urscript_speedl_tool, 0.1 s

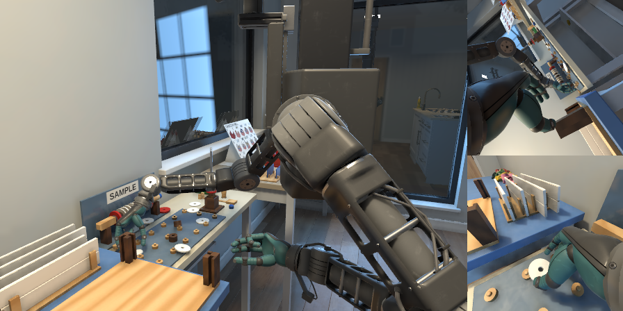R -339 522 960, 29 82 -50, -92 11 -37, 36, tips 15 12 124, 15 82 126, 6 44 74, -10 40 66. L 11 428 745, -100 2 -8, 8 1 -100, 45, tips 15 -17 124, 24 -77 126, 7 -77 125, -10 -40 66. Base. Camera 557, 0 22 98, 100 0 0

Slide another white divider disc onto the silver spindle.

speedl(in_tool([-0.016, -0.004, 0.042, 0.00, 0.00, 0.00]), a=5) # right
rq_move(160) # right
set_thumb([0.000, 0.000, 0.000]) # right
set_index([0.000, 0.000, 0.000]) # right
set_middle([0.000, 0.000, 0.000]) # right
set_ring([0.000, 0.000, 0.000]) # right
speedl(in_tool([0.000, 0.000, 0.000, 0.00, 0.00, 0.00]), a=5) # left
rq_move(135) # left
set_thumb([0.000, 0.000, 0.000]) # left
set_index([0.000, 0.000, 0.000]) # left
set_middle([0.000, 0.000, 0.000]) # left
set_ring([0.000, 0.000, 0.000]) # left
set_base([0.000, 0.000, 0.00])
